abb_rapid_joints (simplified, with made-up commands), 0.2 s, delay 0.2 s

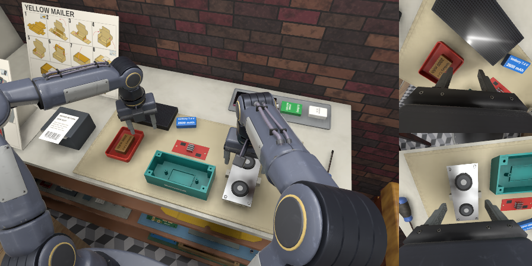R joints -16 27 2 92 -21 68 24, 470 -135 895, 0 0 -100, -5 100 0, 92. L joints 21 35 40 87 -43 76 -112, 507 214 870, 0 0 -100, 62 -79 0, 60. Torso joints 384. Base. Camera 69 -184 1542, 56 25 -79, 37 -93 -4
T_ROB_R: MoveAbsJ [-15.5,27.0,2.0,92.0,-21.4,68.4,23.9], v10, fine, tool0;
T_ROB_R: g_MoveTo 91.9;
T_ROB_L: MoveAbsJ [21.0,35.1,40.1,86.8,-42.9,75.9,-112.2], v10, fine, tool0;
T_ROB_L: g_MoveTo 60.1;
Set_torso [384.3];
Set_base [0.0,0.0,0.0];

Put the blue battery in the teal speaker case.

T_ROB_L: MoveAbsJ [14.1,38.9,35.7,80.6,-42.1,77.2,-94.2], v150, fine, tool0;
